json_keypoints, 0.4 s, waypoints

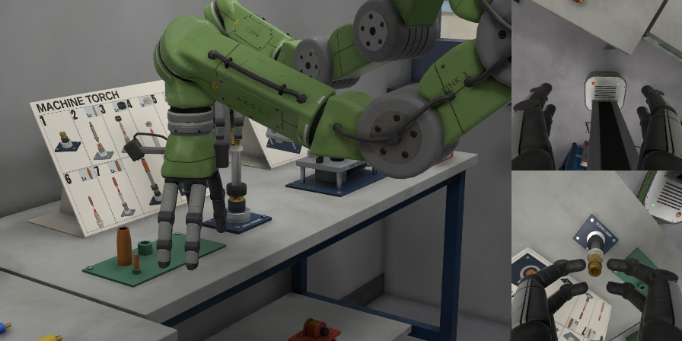R 487 -535 984, 1 0 -100, -31 95 0, 26, tips 18 -21 131, 18 21 130, -18 21 130, -18 -21 130. L 375 100 987, 0 0 -100, 0 -100 0, 126, tips 18 74 147, 18 -74 147, -18 -74 147, -18 74 147. Base. Camera 64 1147 1363, 20 -95 -25, -98 -21 -1
{"right": {"points": [486.2, -535.5, 1103.6, 494.2, -556.9, 983.6, 479.7, -513.0, 983.7], "thumb": [18.4, -21.2, 131.0], "index": [18.4, 21.0, 130.3], "middle": [-18.4, 21.0, 130.2], "ring": [-18.4, -20.6, 130.4]}, "left": {"points": [375.8, 100.0, 1107.2, 375.5, 27.1, 987.2, 375.5, 173.2, 987.3], "thumb": [18.4, 74.0, 146.6], "index": [18.4, -74.1, 146.5], "middle": [-18.4, -74.1, 146.5], "ring": [-18.4, 74.1, 146.5]}, "base": [0.0, 0.0, 0.000]}

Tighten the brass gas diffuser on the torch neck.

{"right": {"points": [475.3, -524.0, 1103.8, 497.4, -530.7, 983.8, 453.2, -517.4, 983.8], "thumb": [18.4, -21.1, 131.0], "index": [18.4, 20.9, 130.4], "middle": [-18.4, 21.2, 130.0], "ring": [-18.4, -20.6, 130.3]}, "left": {"points": [375.7, 100.3, 1107.3, 375.5, 27.1, 987.3, 375.5, 173.2, 987.2]}}
